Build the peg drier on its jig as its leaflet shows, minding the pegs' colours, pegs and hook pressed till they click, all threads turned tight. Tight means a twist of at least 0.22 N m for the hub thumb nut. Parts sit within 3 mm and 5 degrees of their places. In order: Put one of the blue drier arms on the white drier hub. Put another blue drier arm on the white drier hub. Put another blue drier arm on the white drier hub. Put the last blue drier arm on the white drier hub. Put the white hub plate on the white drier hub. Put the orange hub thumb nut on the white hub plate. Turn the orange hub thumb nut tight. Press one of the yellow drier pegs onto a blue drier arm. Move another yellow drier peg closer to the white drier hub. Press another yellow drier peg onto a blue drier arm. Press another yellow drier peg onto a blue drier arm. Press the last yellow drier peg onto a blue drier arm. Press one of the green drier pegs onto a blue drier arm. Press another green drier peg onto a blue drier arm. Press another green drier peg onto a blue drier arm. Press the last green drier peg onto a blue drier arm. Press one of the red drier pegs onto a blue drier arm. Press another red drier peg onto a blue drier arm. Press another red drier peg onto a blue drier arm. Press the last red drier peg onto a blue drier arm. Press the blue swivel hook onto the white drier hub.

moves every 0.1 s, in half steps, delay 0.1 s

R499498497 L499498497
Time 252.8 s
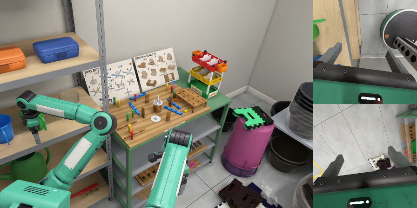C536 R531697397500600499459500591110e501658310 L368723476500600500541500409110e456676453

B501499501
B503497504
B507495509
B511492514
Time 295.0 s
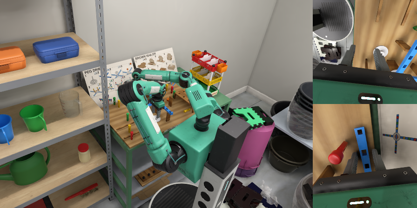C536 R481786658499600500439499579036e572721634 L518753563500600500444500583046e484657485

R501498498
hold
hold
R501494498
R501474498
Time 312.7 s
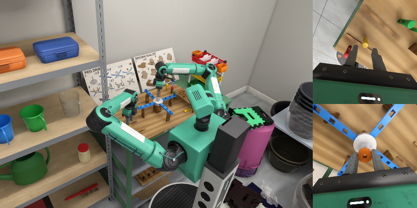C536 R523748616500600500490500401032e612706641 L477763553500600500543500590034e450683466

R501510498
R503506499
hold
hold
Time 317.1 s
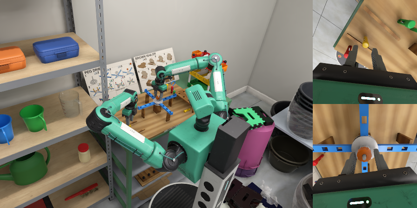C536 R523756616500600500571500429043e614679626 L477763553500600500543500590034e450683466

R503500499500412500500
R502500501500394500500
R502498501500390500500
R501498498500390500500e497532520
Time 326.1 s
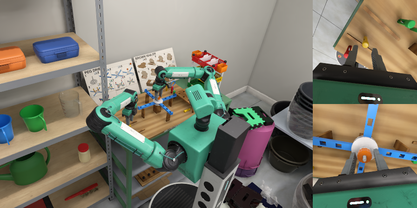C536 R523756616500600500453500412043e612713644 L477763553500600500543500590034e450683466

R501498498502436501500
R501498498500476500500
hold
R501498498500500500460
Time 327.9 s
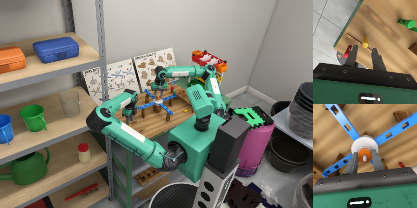C536 R523756616501600500400501490032e612709642 L477763553500600500543500590034e450683466

R501500496499610502500
R501500496500612500500e501480492
R501500498500612500500
R501500496499610502500e502478490
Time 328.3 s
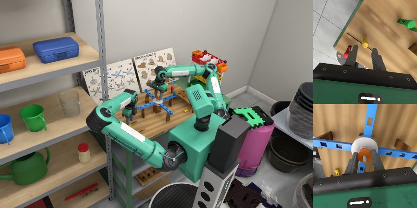C536 R523756616502600500426501567032e613704640 L477763553500600500543500590034e450683466

R501500496499610502500
R501500496500610500500
R501500498500610500500e498474489
R501500496500610500500
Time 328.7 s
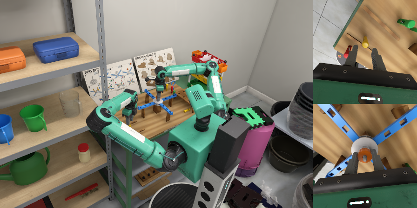C536 R524756616501600499510500600032e614698638 L477763553500600500543500590034e450683466

R501500496500610500500
R500500496500610500500e499474487
R500500496500610500500
R500500496500610500500
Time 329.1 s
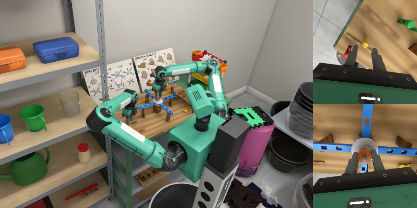C536 R523756616501600499580500560032e614692635 L477763553500600500543500590034e450683466

R501500496500610500500e498472484
R501500496500610500500
R500500496500612500500
R500500496500612500500e494466476
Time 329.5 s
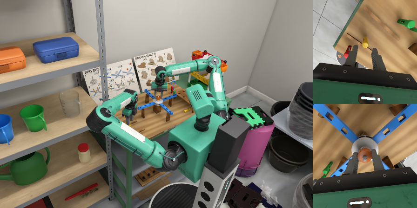C536 R523756616500600499600500492032e615687632 L477763553500600500543500590034e450683466

R500500496499602502511
R501500496500564500500
R501498498500524500500
hold
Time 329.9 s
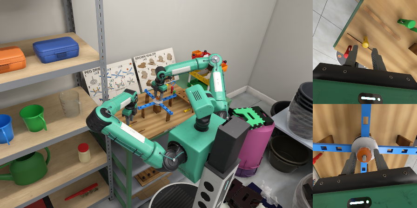C536 R523756616500600500572500430043e614681628 L477763553500600500543500590034e450683466

R503498499500492500500
R503498499500452500500
R501500498500412500500
R502500501500392500500e498532523
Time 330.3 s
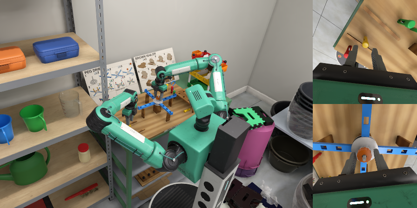C536 R523756616500600500580500440043e614682629 L477763553500600500543500590034e450683466

R502498501500390500500
R501496498500390500500
R501498498500390500500
R503500499502390501500e496528516
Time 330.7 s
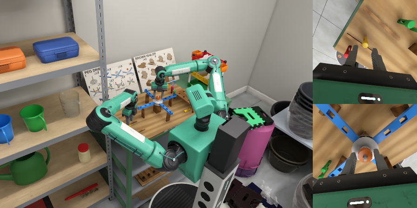C536 R523756616501600499599499517043e614689633 L477763553500600500543500590034e450683466

R503500499500390500500
R501498498500390500500
R501498498500390500500e495528513
R503498499500390500500
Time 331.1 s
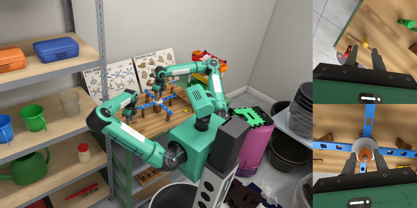C536 R523757616501600499554500584043e614696637 L477763553500600500543500590034e450683466

R503498499500390500500e494524510
R501498498500390500500
R501498498500390500500
R503500499500390500500e495522509
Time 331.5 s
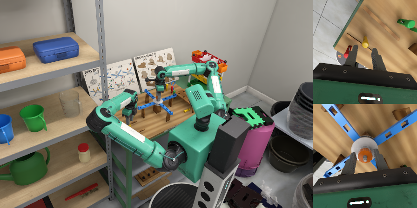C536 R523756616501600500474501597043e613701639 L477763553500600500543500590034e450683466

R503500499500390500500
R501498498500390500500
R501498498500390500500e493524508
R500498500500388500500
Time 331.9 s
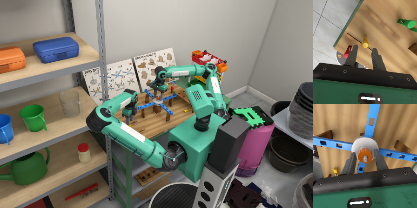C536 R524756616501600500412501547043e613706641 L477763553500600500543500590034e450683466

R501498498502390501500e493520506
R501500498500390500500
R503498499501390498500e494516504
R503498499501390498500
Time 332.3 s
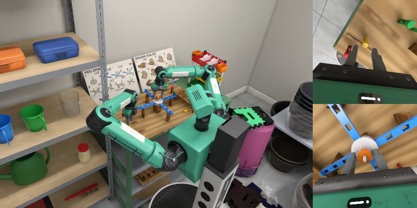C536 R523757616501600500410501456043e612711643 L477763553500600500543500590034e450683466

R501498498500390500500
R501500498500390500500e496516505
R501498498500396500500
R501498498500436500500
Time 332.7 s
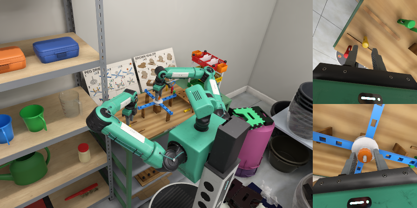C536 R523757616500600500462500408043e611714644 L477763553500600500543500590034e450683466

R501500498500476500500
hold
R501498498502500501460
R501498498502502501460
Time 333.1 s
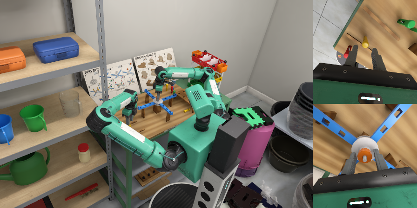C536 R523757616500600500490500400043e611716644 L477763553500600500543500590034e450683466

R503498499500502500467
hold
hold
hold
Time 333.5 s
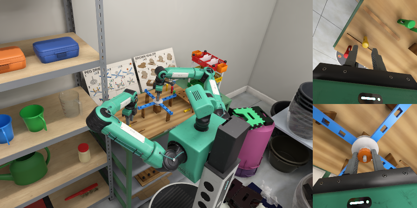C536 R523757616500600500489500401032e611716644 L477763553500600500543500590034e450683466

hold
R501498498500546500500
R501498498500592500500
R501498498500608500500e502478494
R501498496500610500500
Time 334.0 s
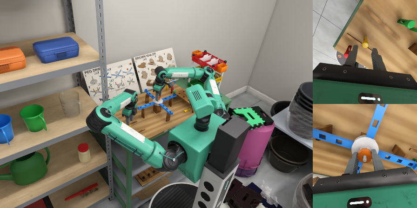C536 R523757616500600500448501414032e611715644 L477763553500600500543500590034e450683466

R501498496500612500500
R501498496499610502500e502482494
R501498496499610502500
R501498496500610500500
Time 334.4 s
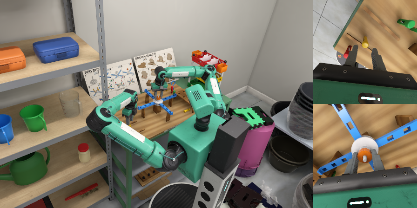C536 R523757616501600501402501480032e612710642 L477763553500600500543500590034e450683466

R501498498497610501500e500482494
R501498498499610502500
R501498496499610502500
R501498496500610500500e501480492
